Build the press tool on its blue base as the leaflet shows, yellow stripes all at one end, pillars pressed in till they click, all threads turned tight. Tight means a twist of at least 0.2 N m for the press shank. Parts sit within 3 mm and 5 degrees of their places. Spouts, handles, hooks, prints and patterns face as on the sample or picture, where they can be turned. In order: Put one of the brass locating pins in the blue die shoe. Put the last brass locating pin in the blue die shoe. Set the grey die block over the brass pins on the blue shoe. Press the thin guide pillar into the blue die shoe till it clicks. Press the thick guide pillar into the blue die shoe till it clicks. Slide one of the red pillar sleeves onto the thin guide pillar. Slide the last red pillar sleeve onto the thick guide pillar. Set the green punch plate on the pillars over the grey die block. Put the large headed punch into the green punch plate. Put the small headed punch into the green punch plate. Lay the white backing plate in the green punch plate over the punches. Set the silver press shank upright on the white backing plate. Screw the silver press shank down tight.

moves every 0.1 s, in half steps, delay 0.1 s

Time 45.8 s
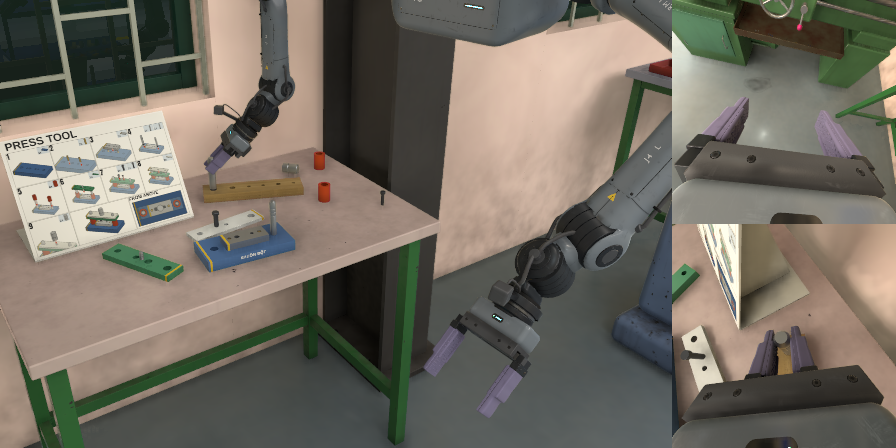C529 R415692677432570481473500596022e462567689 L544667433441567456440500580094e633561468

R500424489
R503418470
R507444436499496501500
R513478406499494501500
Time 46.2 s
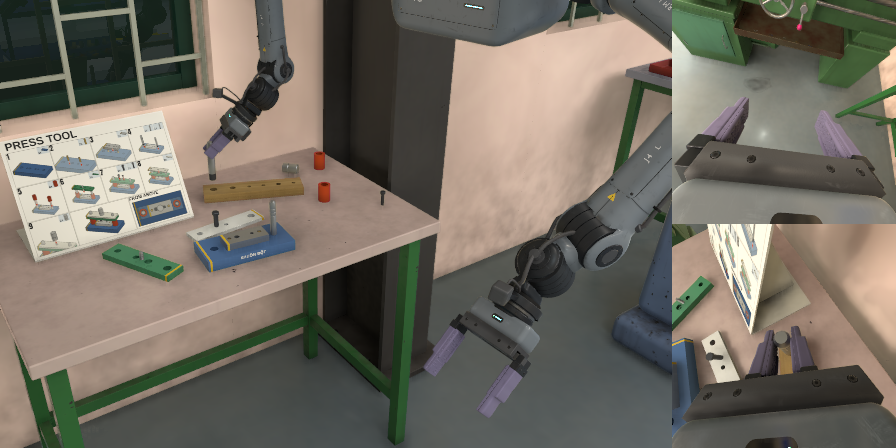C529 R416676673432570481473499596022e457552689 L544667433440567456440500580094e633561468

R518494392
R519496393500496500500
R515496395500494500500
R515498395500492500500
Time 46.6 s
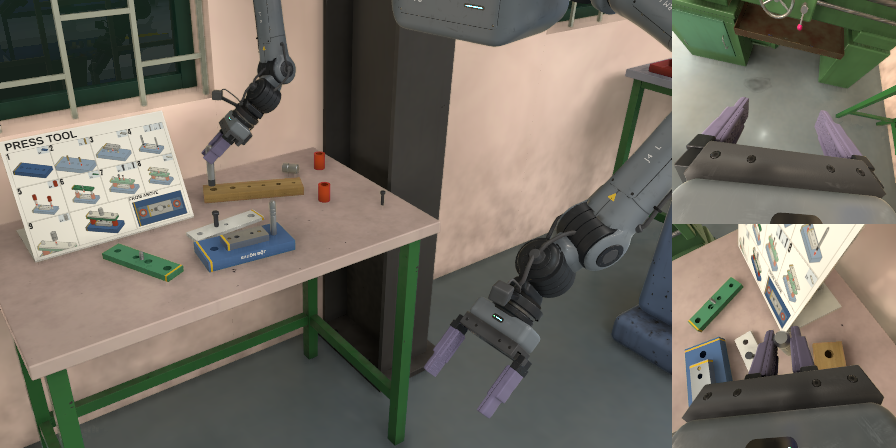C529 R420675649432570478469499595022e456555688 L544667433441567456440500580094e633561468

R518496394497494500500
R518496394497494500500
R517496396500494500500
R515496395500494500500
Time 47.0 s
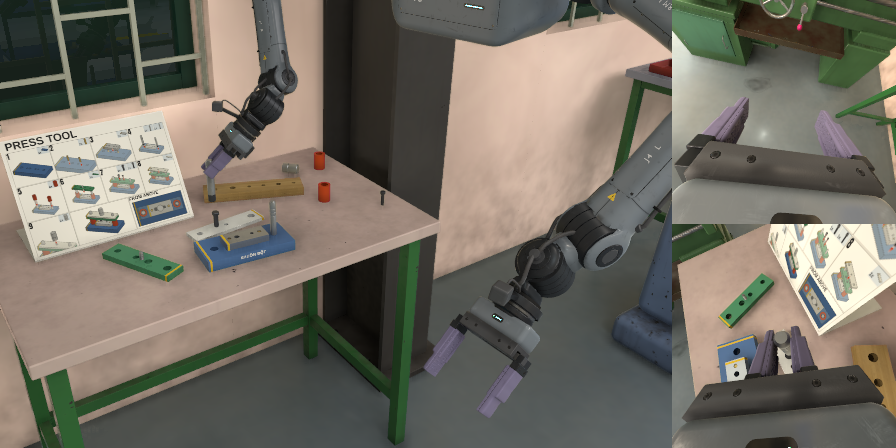C529 R424674626433570475464500593022e457564686 L544667433441567456440500580094e633561468

R517496393
R518502397500496500500e503558470
R514522410499494501500
R510544430
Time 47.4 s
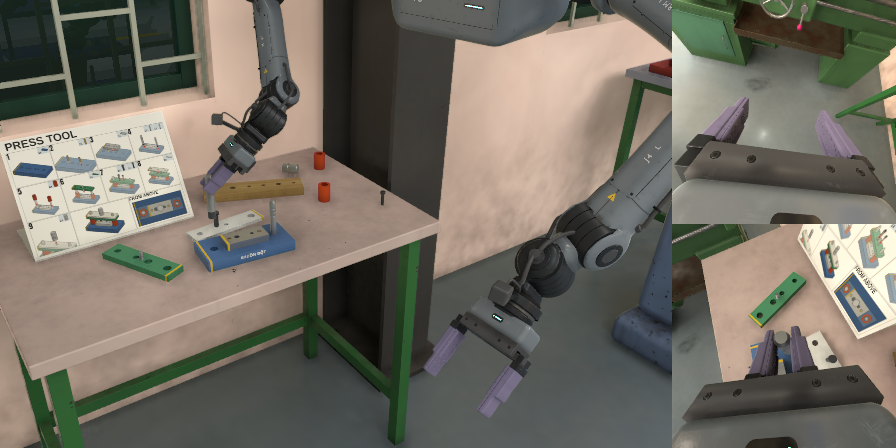C529 R427675603434570472461500592022e459577679 L544667433441567456440500580094e633561468

R510554463499498499500
R504548487
R500526500
hold
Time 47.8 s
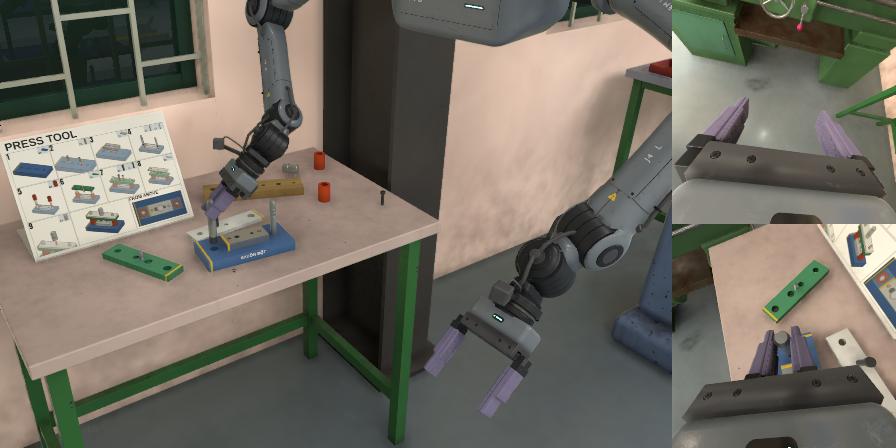C529 R429686595435570471460500592022e462587674 L544667433441567456440500580094e633561468

hold
R499508501501500501500
R499520501
R500522500
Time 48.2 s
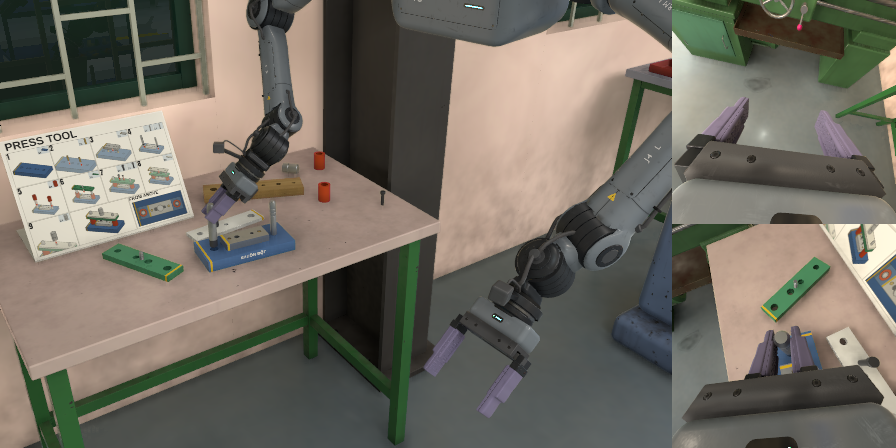C529 R429687596434570471460500592022e462588674 L544667433441567456440500580094e633561468

R500522503
R503524503
R506524503
R510524504
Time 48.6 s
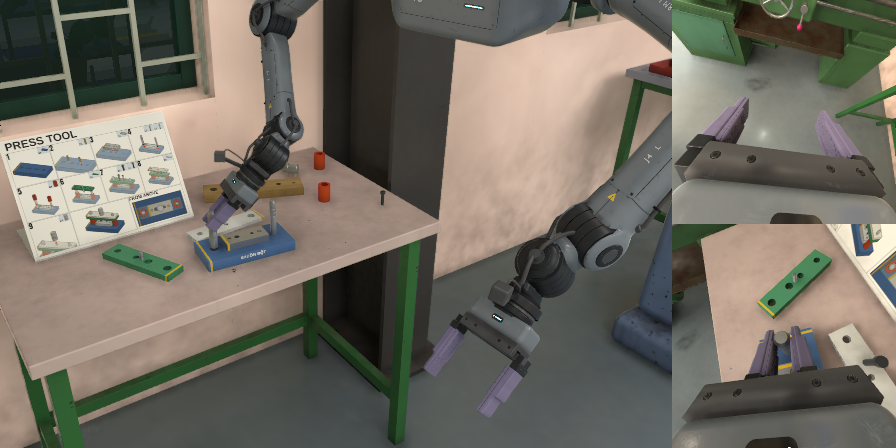C529 R429692596434570471460500592022e464591672 L544667433441567456440500580094e633561468

R514526508
R516528509
hold
hold
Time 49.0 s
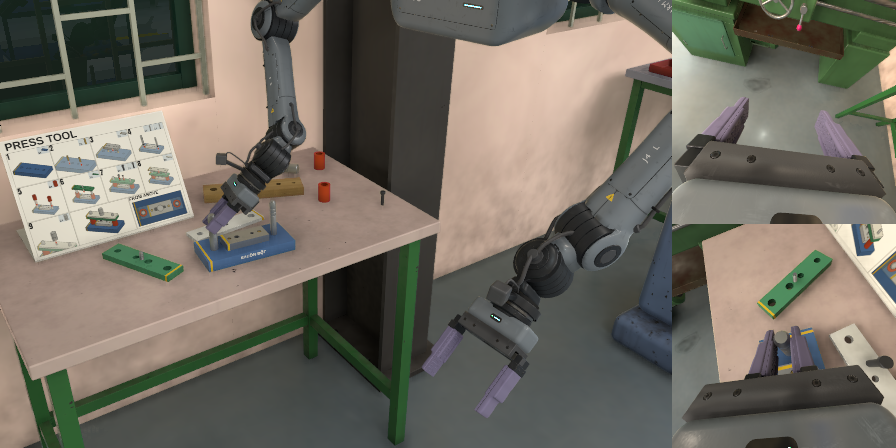C529 R429693596433568470460500592022e465592672 L544667433440567456440500580094e633561468

R512520508
R507512504
R503504503
R499498501
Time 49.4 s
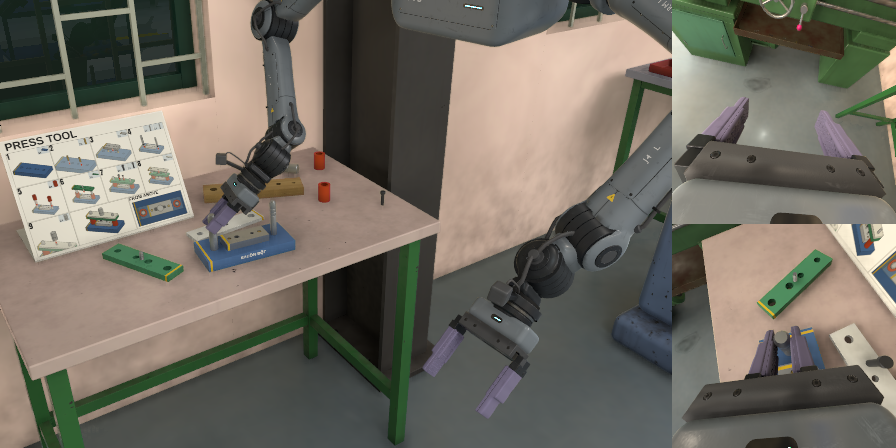C529 R429693596434569471460500592022e464592672 L544668433440567456440500580094e633561468

hold
R497496500
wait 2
R497498500501500501510
R497498500501500501507
hold
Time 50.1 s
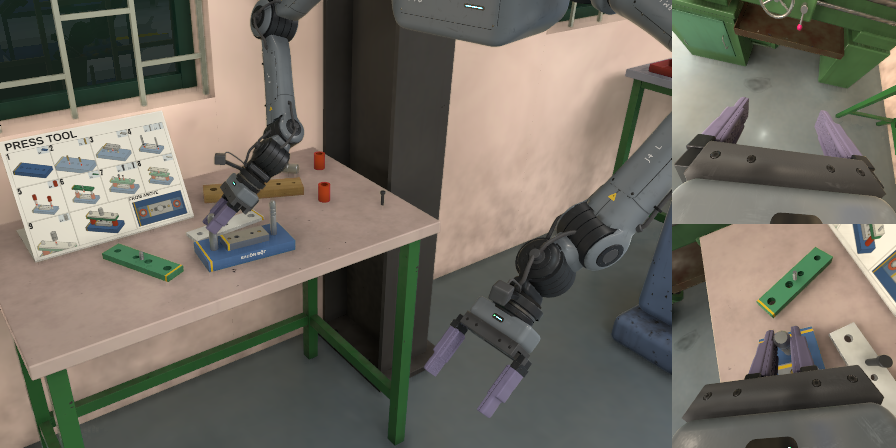C529 R429693596434570471460500592022e464591672 L544667433441567456440500580094e633561468

hold
hold
hold
R503488500
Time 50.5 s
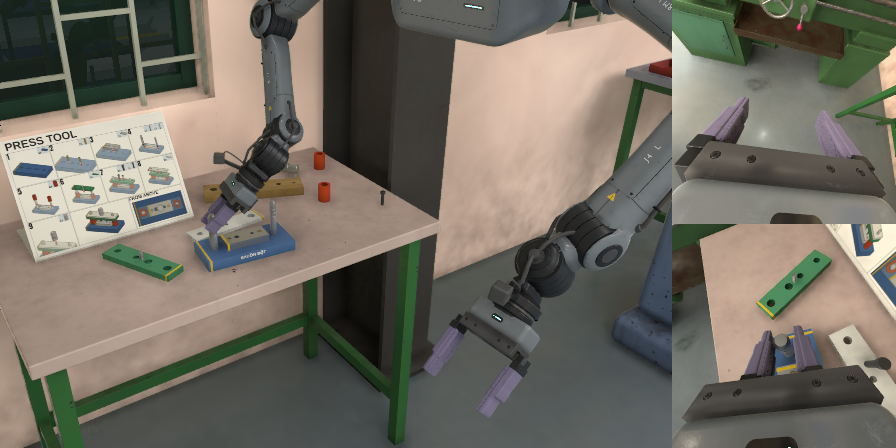C529 R428692596434569472460499592029e464591672 L544667433440567456440500580094e633561468

R500466500
R499440501500500500530
R500416503
R505404515500506500500
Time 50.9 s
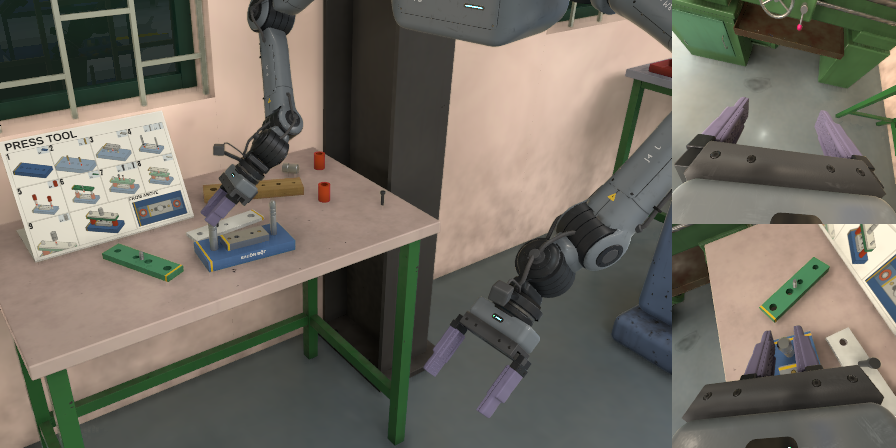C529 R428683596434569472460499592029e460583676 L544667433440567456440500580094e633561468

R513408533500514500500
R525432556500524500500
R535464578499536501500
R542496593500542503500
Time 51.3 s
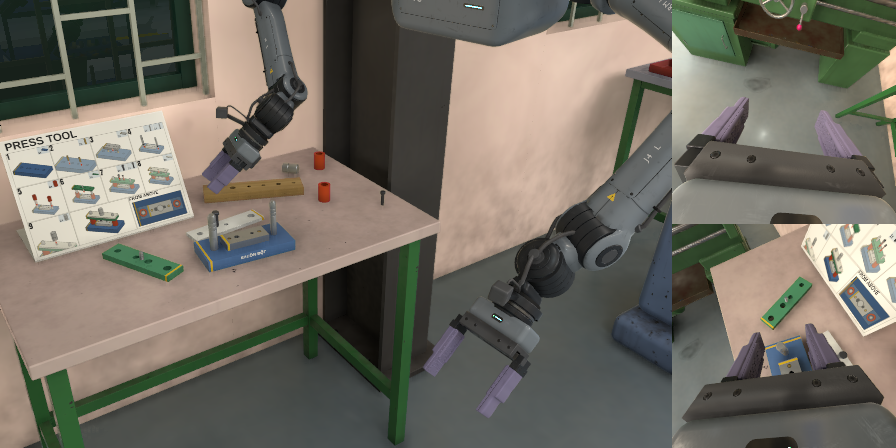C529 R431666603431569478469500595059e458574681 L544667433440567456440500580094e633561468

R543516599501542501500
R536522588501538501500
R528520564500528503500e556546513
R522518547500522503500e582544532
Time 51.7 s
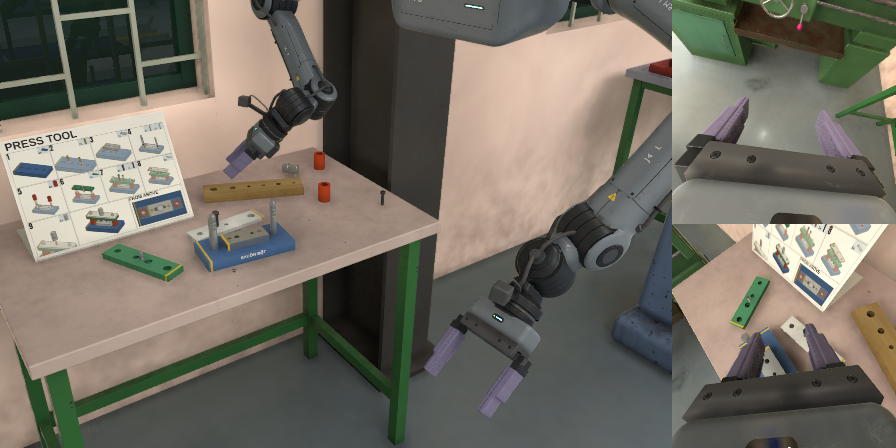C529 R440667622428569499499500600059e465582682 L544667433441567456440500580094e633561468

R521516549501522501500e592538538
R522514553501524501500e596536534
R529518570501530501500e616534533
R538524589501538501500e629528528
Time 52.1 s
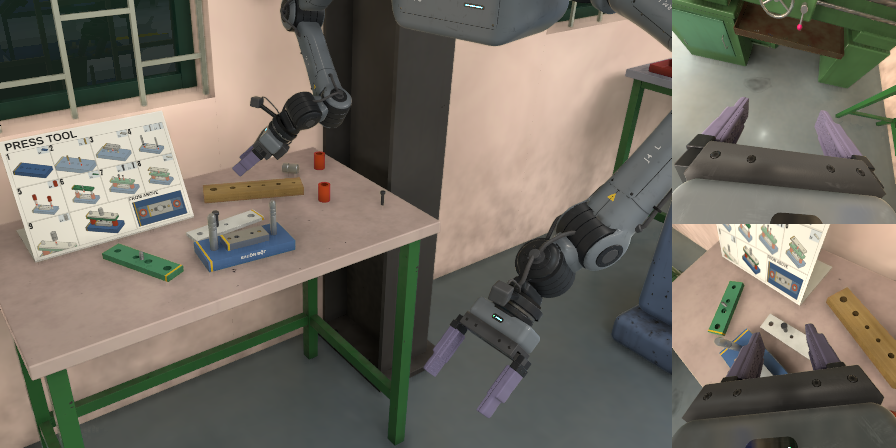C529 R445670635428569514519500598059e490592691 L544667433440567456440500580094e633561468

R543524599500542503500e618518519
R542524596500542503500e607512508
R541524594501542501500e608510501
R544524594501542501500e610508492
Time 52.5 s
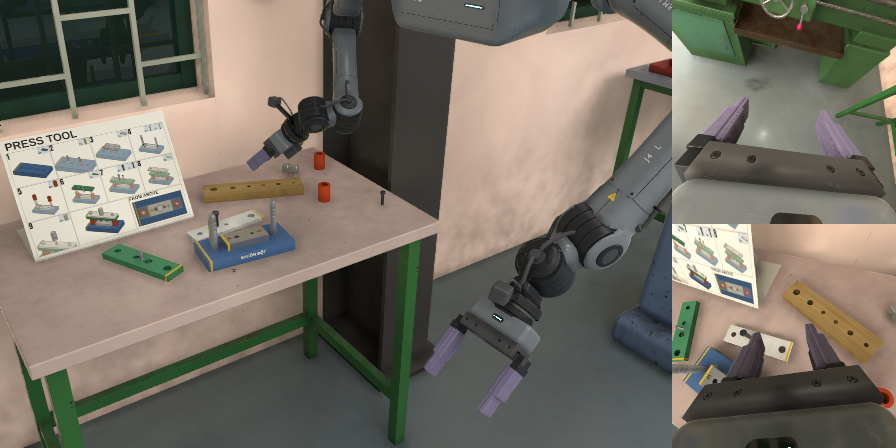C529 R455676656436568536548500588059e515594694 L544667433440567456440500580094e633561468

R544526594501542501500e610508484
R542526593500540503500e604506476
R545524593500540503500e581502477
R547524594501542501500
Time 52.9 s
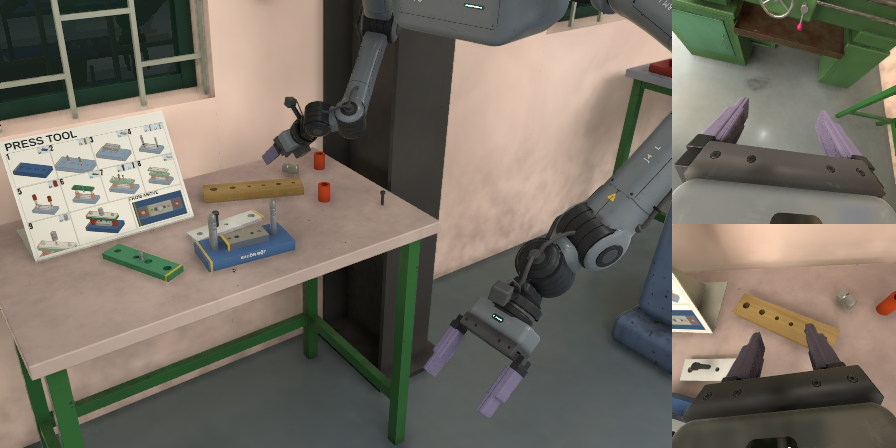C529 R463681675448567553571500571059e533595691 L544667433441567456440500580094e633561468

R542524593501542501500
R542524593501542501500
R545524593501542499500
R546524591501542499500
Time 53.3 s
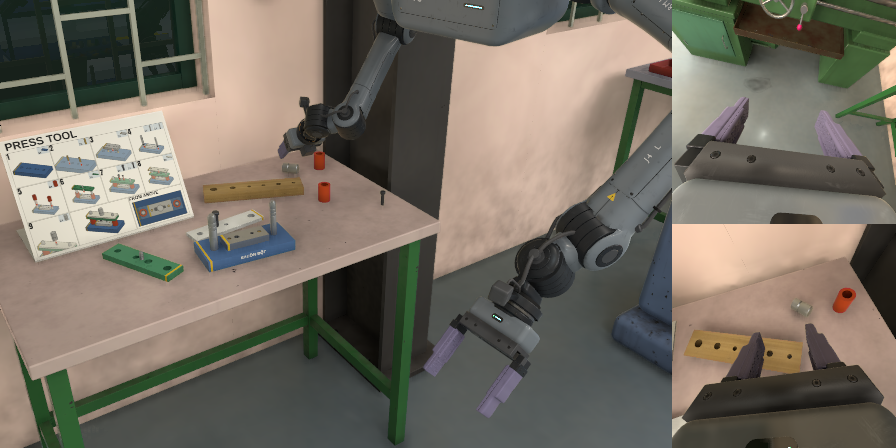C529 R474687699469566569591500541059e543594689 L544667433440567456440500580094e633561468

R544524592501540501500
R542524590501540501500
R542524590500540500500
R540522583500538500500
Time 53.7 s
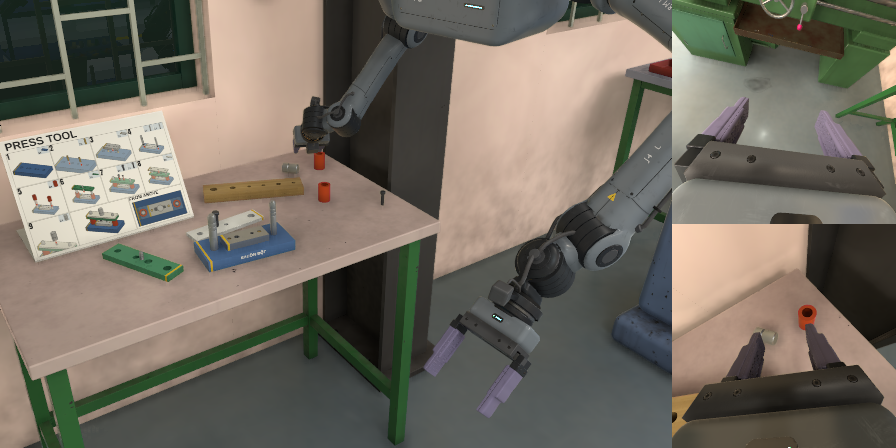C529 R483692717489565575599500514059e547596685 L544667433441567456440500580094e633561468

R534516566500530500500e504524471
R522512544500522500500e499520477
R511506521e497510489
R502500507
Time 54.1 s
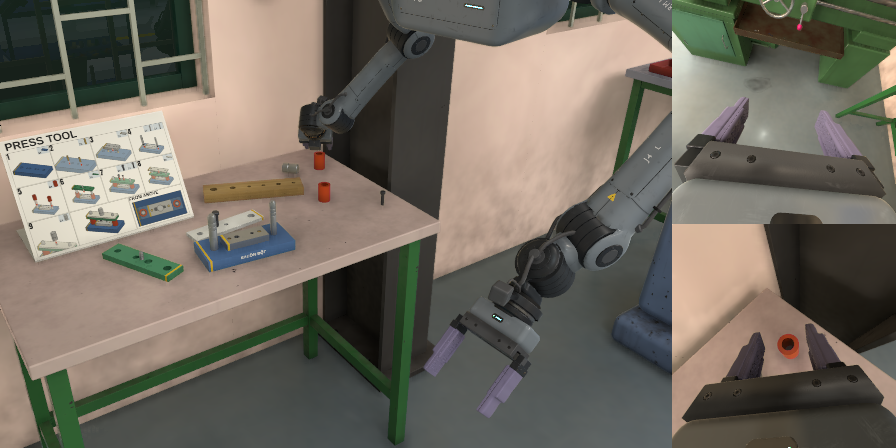C529 R490696732508565576599500489059e548601679 L544667433441567456440500580094e633561468

hold
hold
hold
R500502500
R500516497
